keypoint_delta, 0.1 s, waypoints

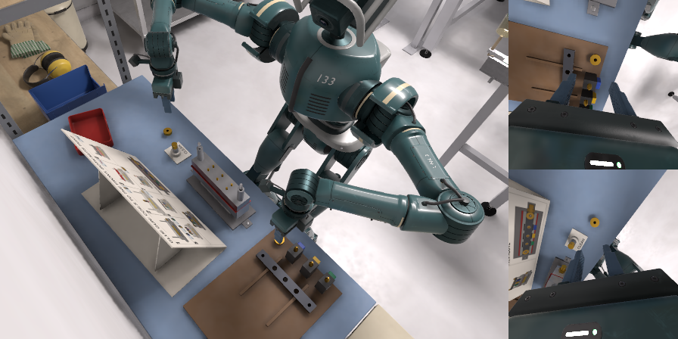R -201 826 775, -1 100 -1, 7 1 100, 36. L 141 862 395, 0 100 0, 74 0 67, 62. Base. Camera 984, 5 83 55, 100 -6 0

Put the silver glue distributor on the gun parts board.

R500500501500501499499501499 L455447539500501500500501500 B500500500
